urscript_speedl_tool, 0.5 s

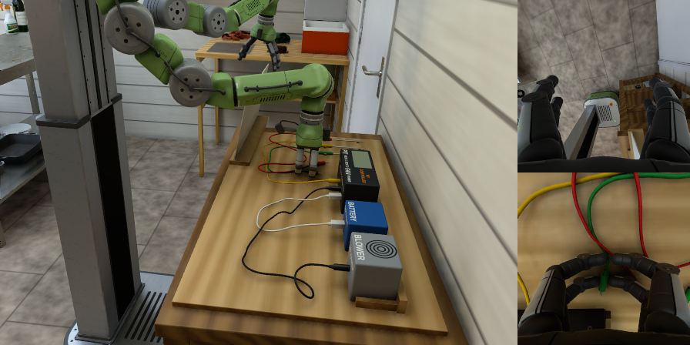R 141 524 1069, -3 100 0, 11 0 99, 3, tips 18 -2 131, 18 17 130, -18 13 131, -18 -13 130. L 13 367 1738, -12 98 15, 91 17 -38, 126, tips 18 74 147, 18 -74 147, -18 -74 147, -18 74 147. Base. Camera 535, 1 44 90, 100 -3 0

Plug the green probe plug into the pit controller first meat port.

speedl(in_tool([0.000, 0.000, 0.000, 0.00, 0.00, 0.00]), a=5) # right
rq_move(255) # right
set_thumb([0.000, 0.023, -0.021]) # right
set_index([0.000, -0.041, -0.025]) # right
set_middle([0.000, -0.040, -0.027]) # right
set_ring([0.000, 0.041, -0.027]) # right
speedl(in_tool([0.000, 0.000, 0.000, 0.00, 0.00, 0.00]), a=5) # left
rq_move(0) # left
set_thumb([0.000, 0.000, 0.000]) # left
set_index([0.000, 0.000, 0.000]) # left
set_middle([0.000, 0.000, 0.000]) # left
set_ring([0.000, 0.000, 0.000]) # left
set_base([0.000, 0.000, 0.000])
